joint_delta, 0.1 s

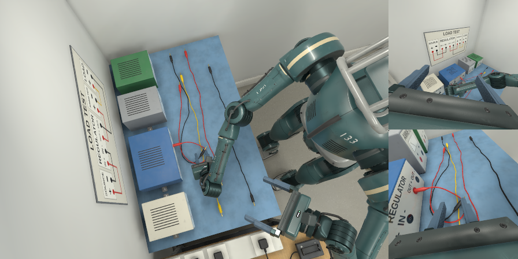R joints 57 -3 -81 42 32 -116 -36, 487 -156 64, -14 -77 -63, -98 17 1, 36. L joints 49 40 -14 134 -107 74 4, 425 100 495, 58 -75 -30, -81 -56 -18, 110. Torso joints 485. Base. Camera 560 69 1291, -7 -27 -96, -90 43 -5

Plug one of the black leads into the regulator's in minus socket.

R504474517445508504510500 B500500500
